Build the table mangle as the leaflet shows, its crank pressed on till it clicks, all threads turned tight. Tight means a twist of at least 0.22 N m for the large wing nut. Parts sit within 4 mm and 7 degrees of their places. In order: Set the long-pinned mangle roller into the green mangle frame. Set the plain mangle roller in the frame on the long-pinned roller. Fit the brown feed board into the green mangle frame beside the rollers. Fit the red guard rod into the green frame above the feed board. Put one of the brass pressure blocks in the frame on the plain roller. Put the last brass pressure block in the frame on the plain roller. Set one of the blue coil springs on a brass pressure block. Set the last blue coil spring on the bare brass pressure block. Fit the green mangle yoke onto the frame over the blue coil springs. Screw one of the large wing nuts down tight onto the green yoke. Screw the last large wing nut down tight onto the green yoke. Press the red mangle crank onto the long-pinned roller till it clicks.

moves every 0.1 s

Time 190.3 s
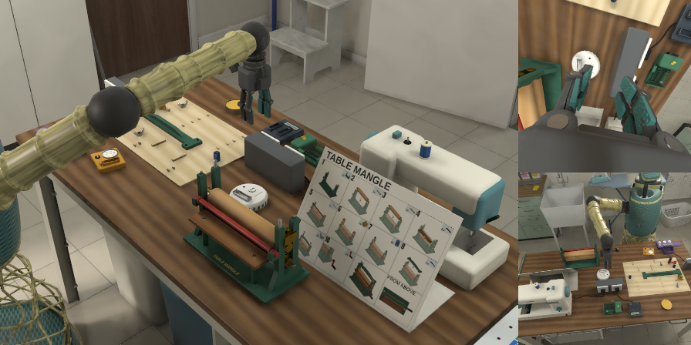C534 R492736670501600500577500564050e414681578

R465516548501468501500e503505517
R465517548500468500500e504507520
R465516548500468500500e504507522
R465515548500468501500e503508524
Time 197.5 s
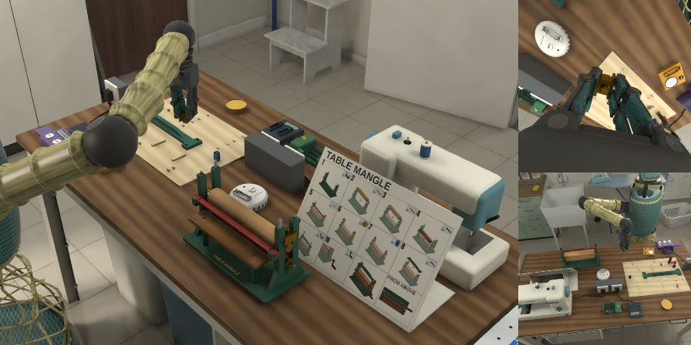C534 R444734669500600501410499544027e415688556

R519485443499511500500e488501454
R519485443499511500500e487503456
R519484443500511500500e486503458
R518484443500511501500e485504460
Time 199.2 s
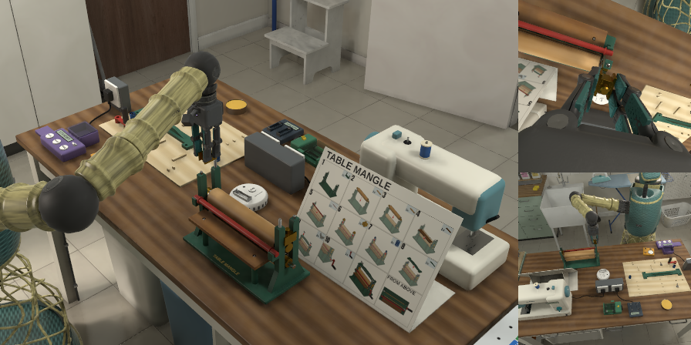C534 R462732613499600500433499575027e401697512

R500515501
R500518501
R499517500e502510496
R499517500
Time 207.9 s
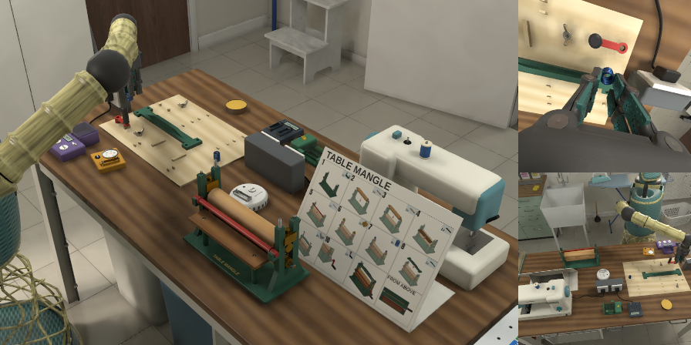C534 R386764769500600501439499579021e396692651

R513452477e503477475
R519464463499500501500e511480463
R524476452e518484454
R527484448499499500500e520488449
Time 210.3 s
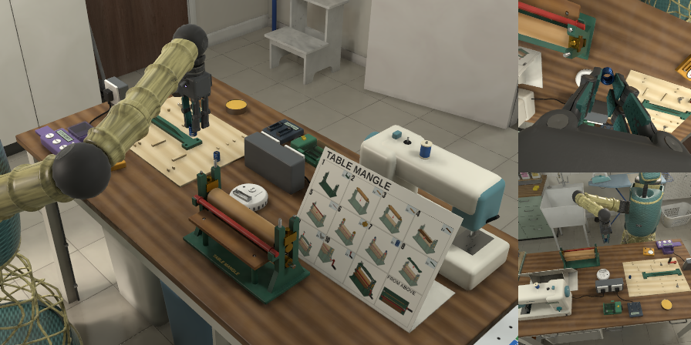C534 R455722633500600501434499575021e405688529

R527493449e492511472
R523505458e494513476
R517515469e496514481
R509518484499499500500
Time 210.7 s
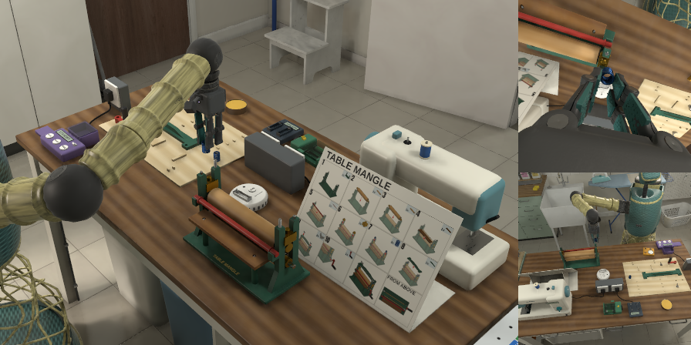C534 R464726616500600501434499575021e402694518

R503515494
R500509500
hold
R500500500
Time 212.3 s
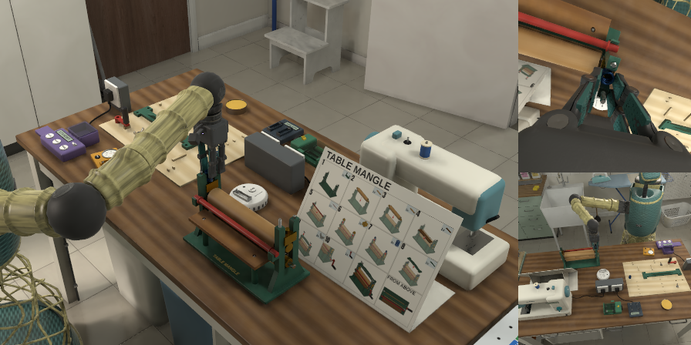C534 R464746615500600500433500574021e404702513

hold
hold
R500500500500500500510
R500500500500500500508
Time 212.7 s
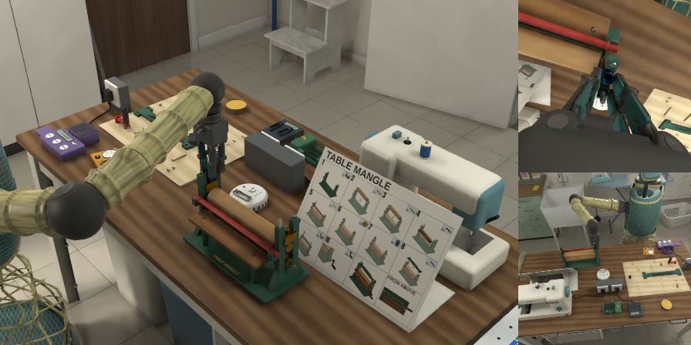C534 R464746615500600500433500574027e404702513

hold
hold
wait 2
R500492501
R500483501
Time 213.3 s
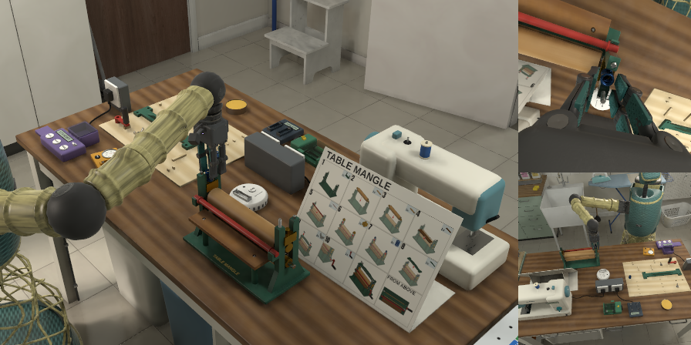C534 R465746615500600500433500574029e404701513

R499471502e498491504
R499462504500500500511e499488508
R499461512e501483515
R499467523e504482522
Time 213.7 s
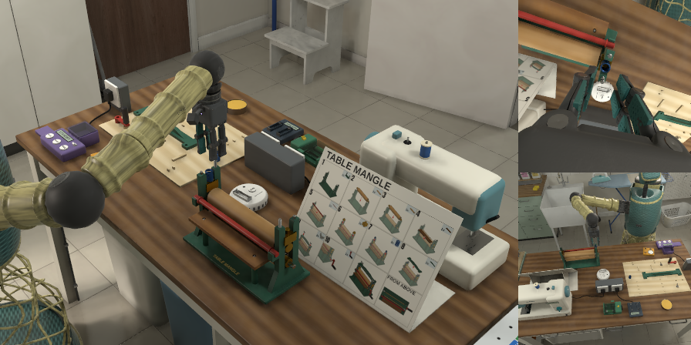C534 R465730618500600500433500574041e403695517

R499485537500498500500e509486530
R499502549500497500500e514490537
R499514556500497500500e517494542
R499519559500497500500e518497544
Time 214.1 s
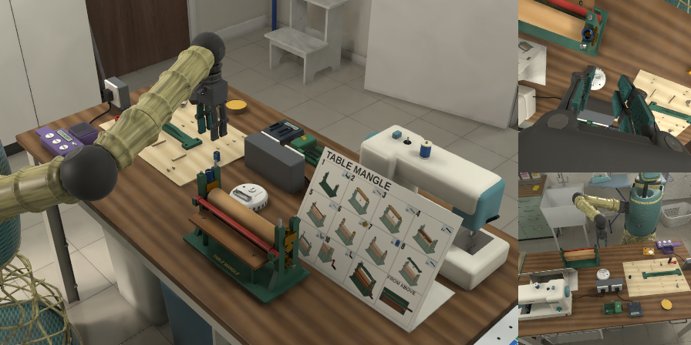C534 R464729638499600500431499572040e409691533

R499523559500497499500e518500545
R499525559500497499500e517502546
R499527558501497500500e515505546
R499528557501498500500e514507547
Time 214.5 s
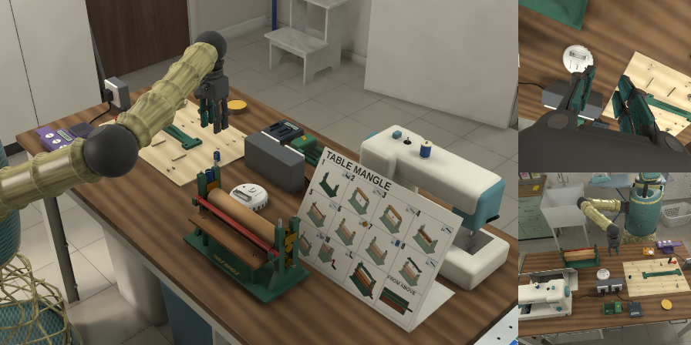C534 R464740663499600500427500569040e416691554

R499529556501498500500e513509547
R498531556501497500500e512511548
R499534554500497499500e510514546
R499536551500497499500e509516545
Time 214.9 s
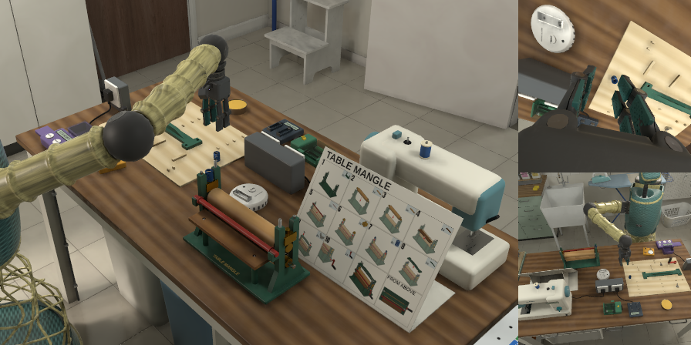C534 R464753688499600499425500566040e422696576

R499538543e508518538
R500538533501499500500e507519530
R500529520e504514516
R500519510501499499500e503509507
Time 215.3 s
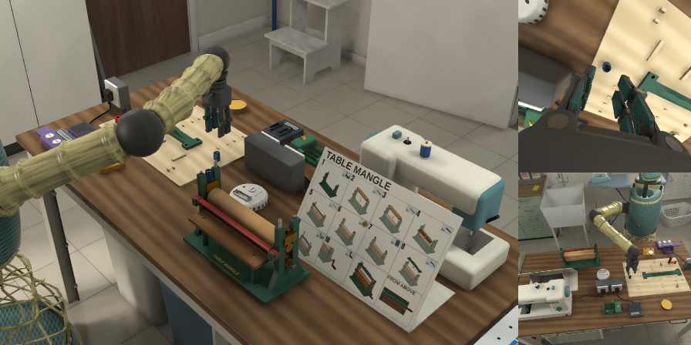C534 R463767702499600499423499564040e424703590

R500509502
R500503500
hold
hold
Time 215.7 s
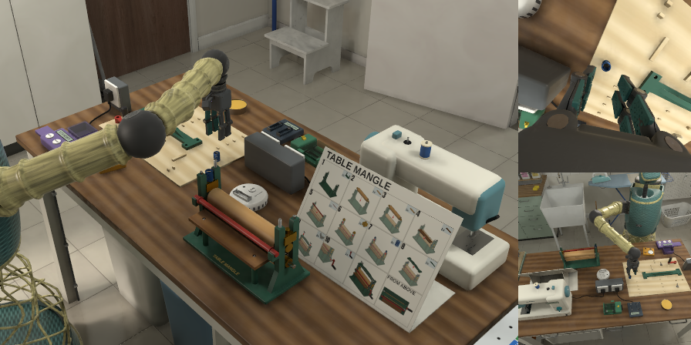C534 R463771704500600500423500564040e425704591

R500505500
R500512500
R500521500500501500500
R500528500e505514500
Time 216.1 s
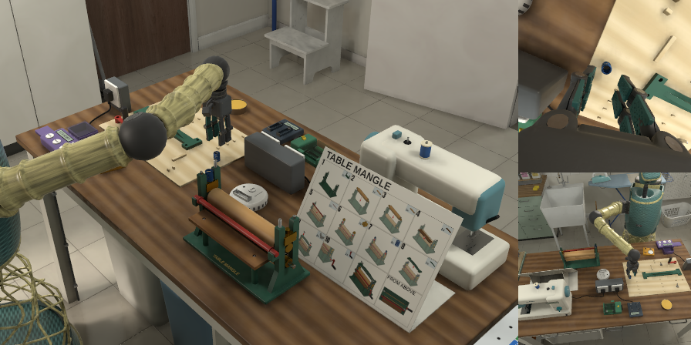C534 R463778704500600500423500564040e426706591

R500528500
R500524500
R500516501
R499512500
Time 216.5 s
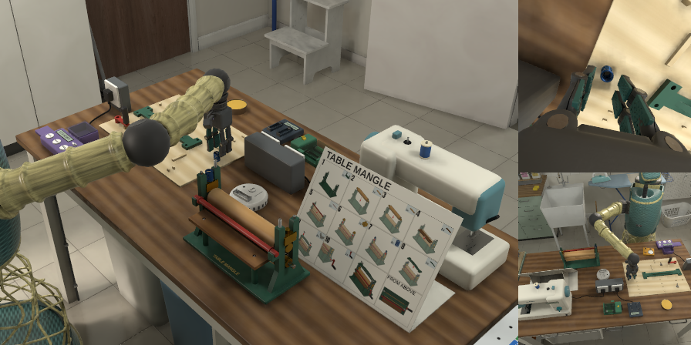C534 R463787704500600500423500564040e427711591

R500507500
R500502500
hold
R500499500500500500475
R500500500
hold
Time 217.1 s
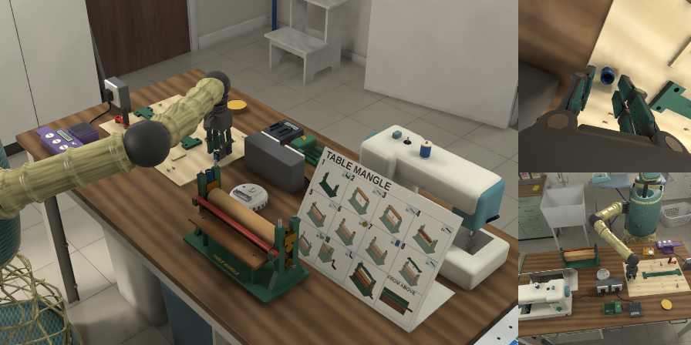C534 R464788704500600500423500564040e427711591

hold
hold
hold
hold
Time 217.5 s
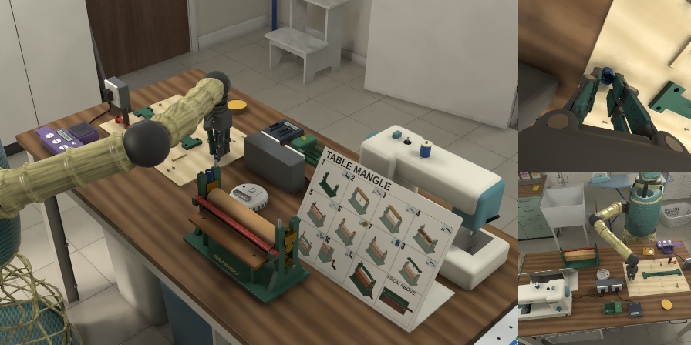C534 R463789704500600500423500564021e427711591

hold
R500500500500500500493
R500500500500500500504
hold
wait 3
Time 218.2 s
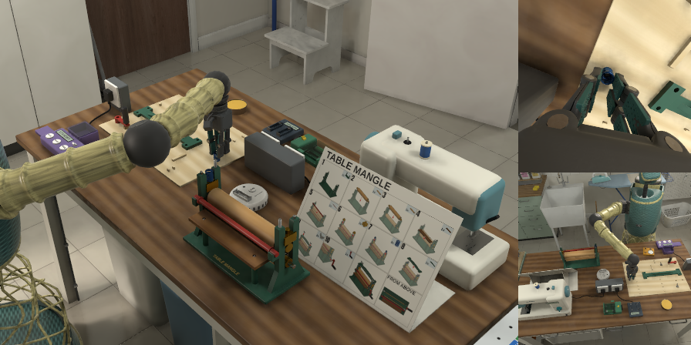C534 R463789704500600500423500564021e427711591

R500493500e500500498
R500485500e499496498
R499476500e497490499
R500468499e495486498
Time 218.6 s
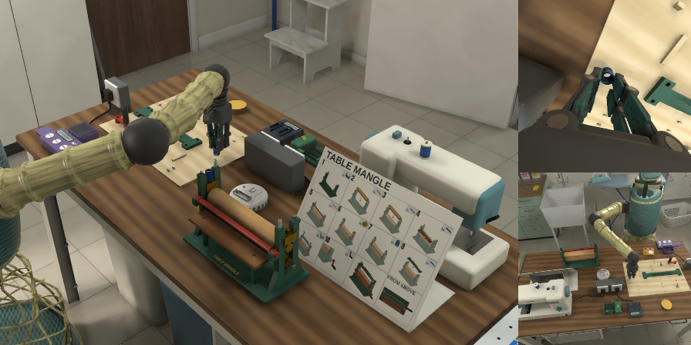C534 R463783704500600500423500564021e427709590

R503459491e494482492
R506454481e493480483
R511460467500501500500e495484472
R516469455500502500500e496489462
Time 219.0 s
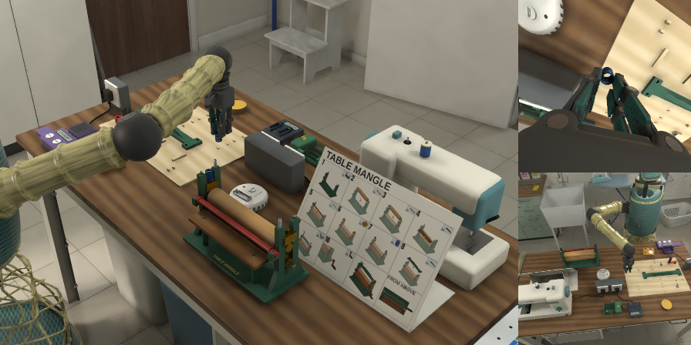C534 R467763693500600500424500565021e424701583

R519477448e496492458
R519480446499501501500e495495458
R519482446499502501500e494496459
R519482446499502500500e493498460
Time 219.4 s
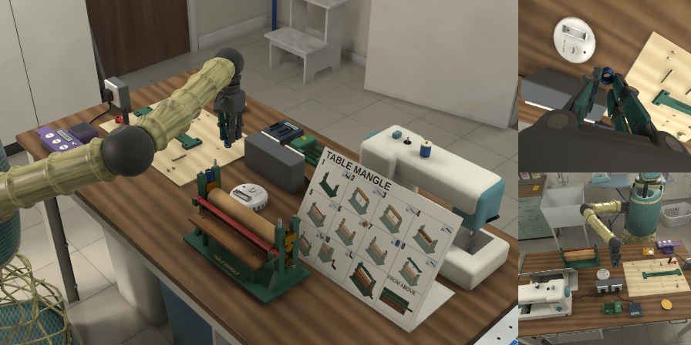C534 R476754668499600501426499567021e422699564

R520482446e492499462
R520482446499502500500e491498464
R519482446e490498466
R519482446500502500500e490500467
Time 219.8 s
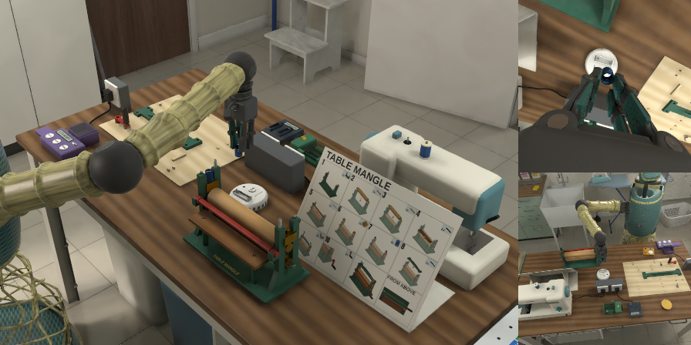C534 R485746644499600500427499569021e418698547

R519482446e490500469
R519481447499501500500e490500472
R519482447499502500500e491501475
R519482447e490500477
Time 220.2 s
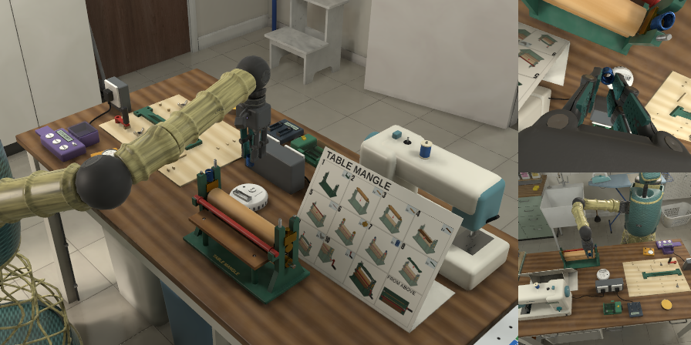C534 R493738620499600500429499571021e414699534

R519481446499501500500e490500479
R519481447499502500500e492501482
R520482448e491500484
R519482447499501500500e492500486
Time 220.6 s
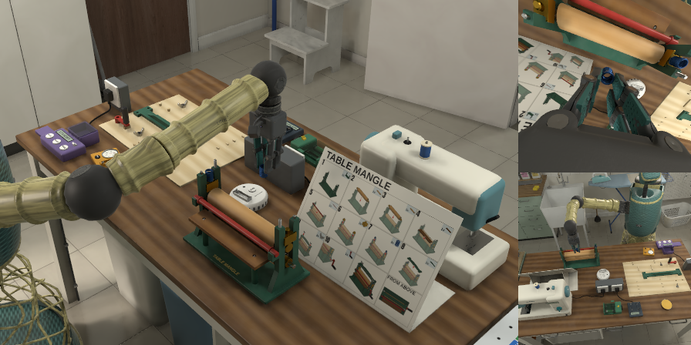C534 R501731598499600500430499572021e410699525

R519481447499502499500e494500489
R519482447499502499500e492493492
R519484447e492488496
R518486449499502500500e495492498
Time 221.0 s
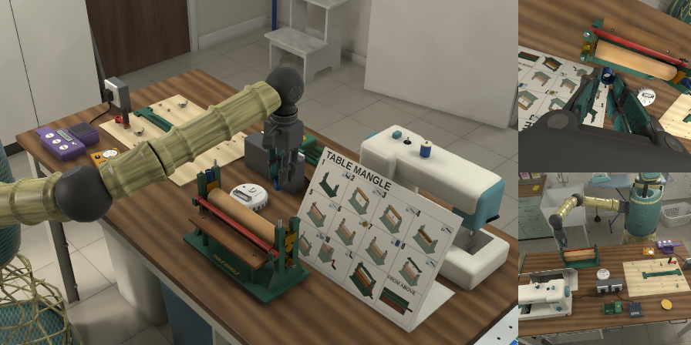C534 R510723571499600500432499574021e407697521

R515499459e498502496
R512512470e500508494
R507516484
R502513495
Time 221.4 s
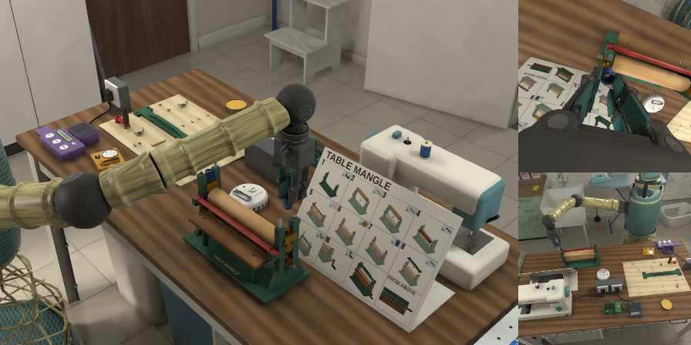C534 R515727560499600500433499574021e406699519

R499507501
hold
R500500501
hold
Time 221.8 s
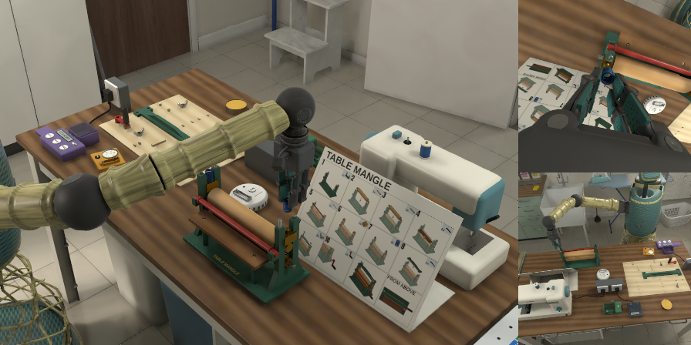C534 R515729559499600499433500574021e406700518

hold
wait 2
R499499502
hold
hold
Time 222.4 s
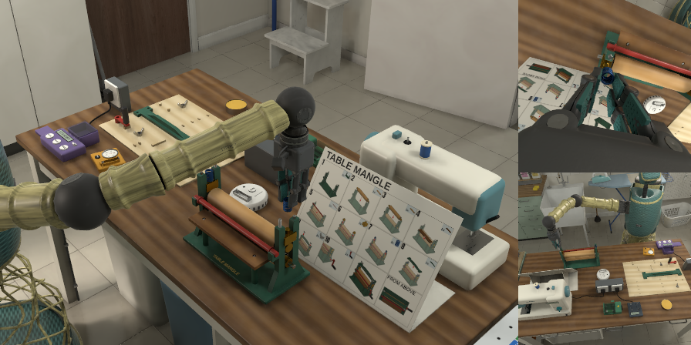C534 R515729560499600499433500574021e406700518

hold
R500505500
R499512500
R499520500
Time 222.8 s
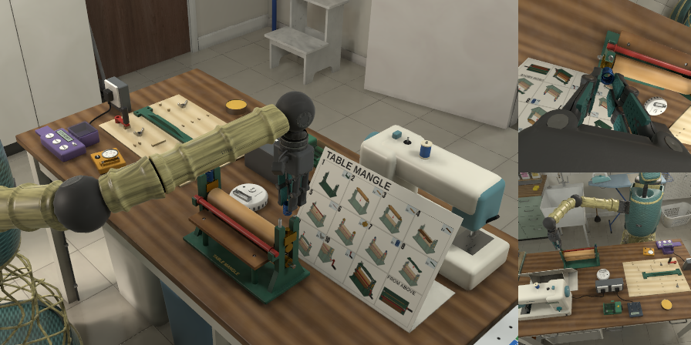C534 R515733560499600499433500574021e406701517

R499526500
R500526500e500513491
R500521500
R499516501
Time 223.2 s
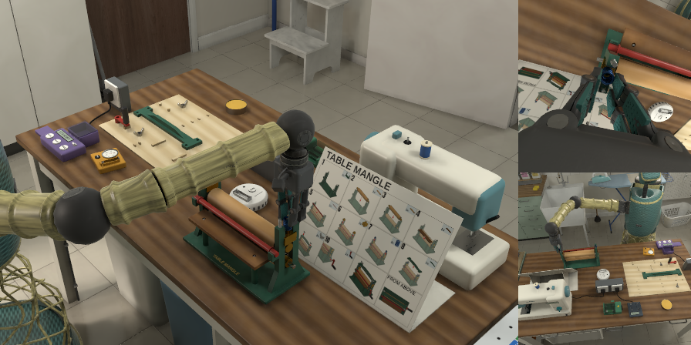C534 R515744559499600499433500574021e406705514

R499512501
R499506500
hold
hold
hold
